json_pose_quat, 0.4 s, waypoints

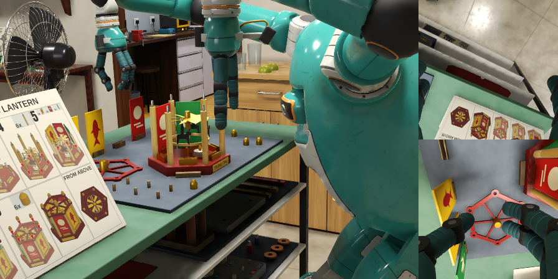R 589 -229 208, -7 4 -100, -85 52 8, 30, tips 0 -24 146, 12 23 146, -12 23 146. L 327 354 254, 0 1 -100, 10 99 1, 126, tips 0 75 145, 12 -74 147, -12 -74 147. Base. Camera 355 1257 445, 0 -97 -26, -100 1 -4
{"right": {"position": [0.589, -0.229, 0.208], "rotation": [0.020, 0.488, -0.872, -0.036], "gripper": 0.030, "thumb": [0.000, -0.024, 0.146], "index": [0.012, 0.023, 0.146], "middle": [-0.012, 0.023, 0.146]}, "left": {"position": [0.327, 0.354, 0.254], "rotation": [0.000, 0.053, 0.999, 0.003], "gripper": 0.126, "thumb": [0.000, 0.075, 0.145], "index": [0.012, -0.074, 0.147], "middle": [-0.012, -0.074, 0.147]}, "base": [0.000, 0.000, 0.000]}

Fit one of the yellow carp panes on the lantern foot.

{"right": {"position": [0.660, -0.257, 0.162], "rotation": [0.018, 0.496, -0.868, -0.031], "index": [0.012, 0.023, 0.147]}}
